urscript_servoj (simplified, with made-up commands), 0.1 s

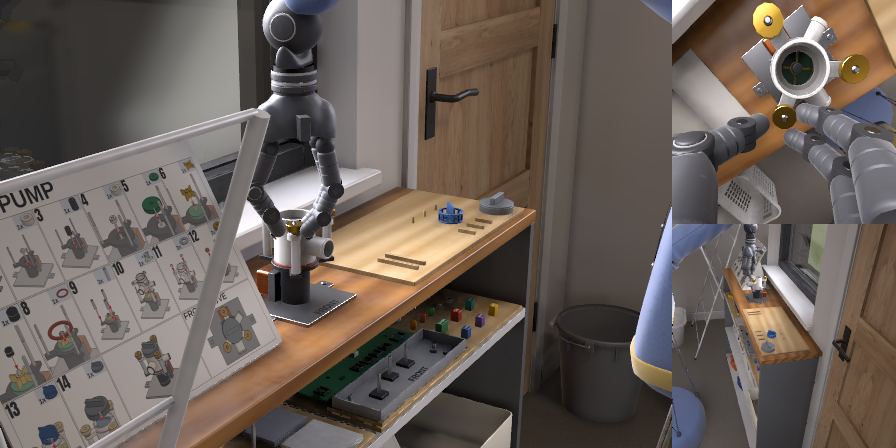R joints 124 -4 -106 100 -66 30 -38, 603 251 1005, 0 0 -100, -60 -80 1, 20, tips 0 -27 177, 15 21 178, -15 11 178. Torso joints 579. Camera -175 1274 1427, 54 -78 -32, -82 -57 0
servoj([2.1624, -0.0611, -1.8547, 1.7499, -1.1473, 0.5250, -0.6552])
rq_move(221)
set_thumb([0.000, -0.027, 0.177])
set_index([0.015, 0.021, 0.178])
set_middle([-0.015, 0.011, 0.178])
set_torso([0.579])

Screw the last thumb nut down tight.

rq_move(236)
set_thumb([0.000, -0.019, 0.174])
set_index([0.015, 0.015, 0.176])
set_middle([-0.015, 0.006, 0.176])
